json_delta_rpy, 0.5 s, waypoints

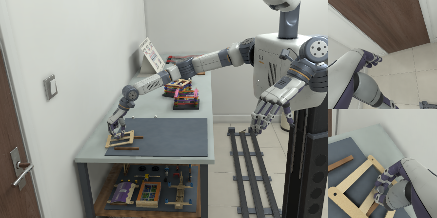R 696 -415 35, -11 5 -99, 99 -1 -11, 12, tips 15 31 125, 24 58 126, 7 58 125, -10 40 63, -21 40 57. L 374 388 368, 0 0 -100, -100 0 0, 96, tips 15 12 123, 21 -106 124, 4 -106 125, -13 -107 122, -28 -104 102. Base. Camera 898 1110 761, -26 -89 -37, -95 30 -6

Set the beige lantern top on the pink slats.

{"right": {"position": {"x": -37.2, "y": -22.0, "z": 51.8}, "rotation": {"roll": -0.6, "pitch": 0.0, "yaw": -7.3}, "grip": 0.00, "thumb": {"thumb_x": 0.2, "thumb_y": 4.7, "thumb_z": -0.9}, "index": {"index_x": -0.8, "index_y": -3.8, "index_z": -0.9}, "middle": {"middle_x": -0.1, "middle_y": -1.1, "middle_z": -0.5}, "ring": {"ring_x": -0.1, "ring_y": 0.0, "ring_z": 0.4}, "little": {"little_x": 0.4, "little_y": 0.1, "little_z": -0.1}}, "left": {"position": {"x": 0.0, "y": -0.1, "z": 0.0}}}
